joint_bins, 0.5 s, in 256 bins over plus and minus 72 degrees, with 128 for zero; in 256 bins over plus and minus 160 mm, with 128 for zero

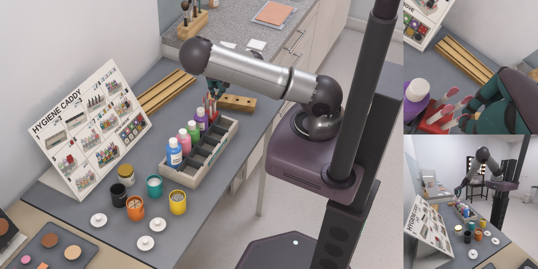R joints -21 73 -59 122 139 66 -115, 472 -167 158, 10 -1 -100, 99 -12 10, 0, tips 15 35 125, 17 51 125, 6 45 63, -10 43 56, -22 41 51. Torso joints 816. Base. Camera -170 1067 1357, 35 -61 -71, -87 -49 0

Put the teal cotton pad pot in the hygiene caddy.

118 116 120 131 112 117 141 61 128 114 129 128 144 128 128 128 134 128 127 133 128 126 133 128 128 128 128
